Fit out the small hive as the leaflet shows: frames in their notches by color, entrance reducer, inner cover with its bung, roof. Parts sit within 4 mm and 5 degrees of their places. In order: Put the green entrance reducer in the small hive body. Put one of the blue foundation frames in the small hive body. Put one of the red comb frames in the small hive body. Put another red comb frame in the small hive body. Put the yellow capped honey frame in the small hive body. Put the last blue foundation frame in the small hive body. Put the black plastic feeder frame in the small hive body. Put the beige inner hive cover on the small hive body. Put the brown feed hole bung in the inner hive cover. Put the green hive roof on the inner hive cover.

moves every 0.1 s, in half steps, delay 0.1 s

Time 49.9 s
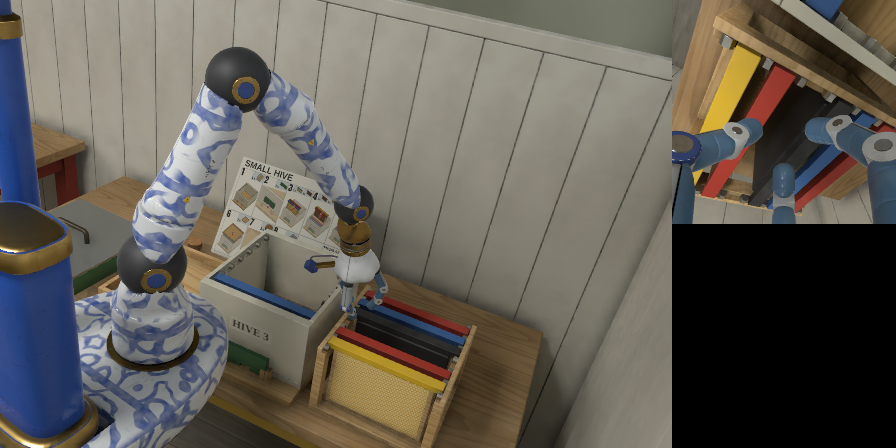C529 R537687495514599507540488591037t500473647i523513647m477513647e473570469

R591514463487502522500
R573522468492502516500
R547532479495500509500
R524536490497500503500
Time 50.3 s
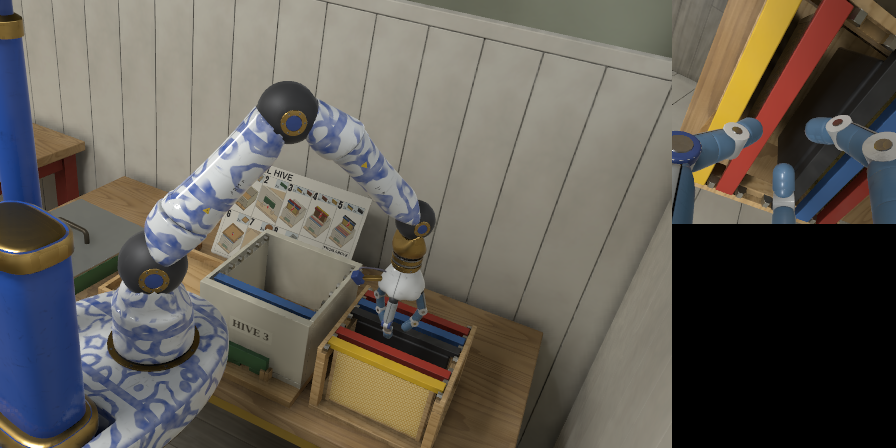C529 R552691488500600500541500591037t500473647i523513647m477513647e490580471

R510534498
R502520499
hold
hold
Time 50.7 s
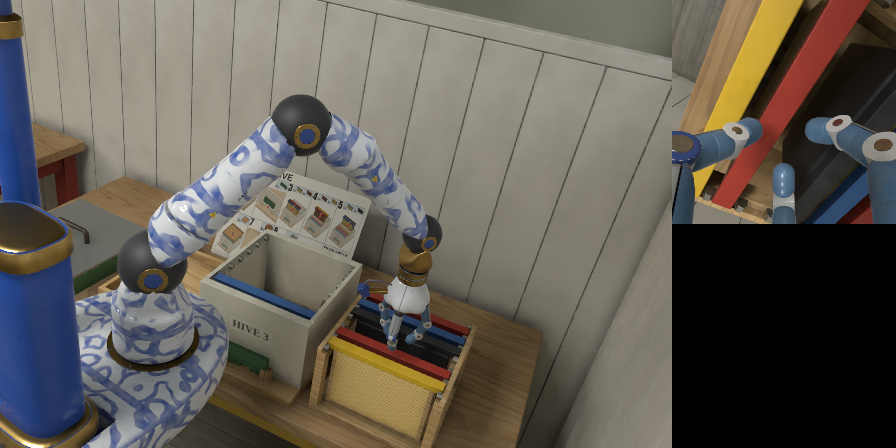C529 R553696488500600500541500591037t500473647i523513647m477513647e493583471

hold
R497512499
R497524497
R499532498
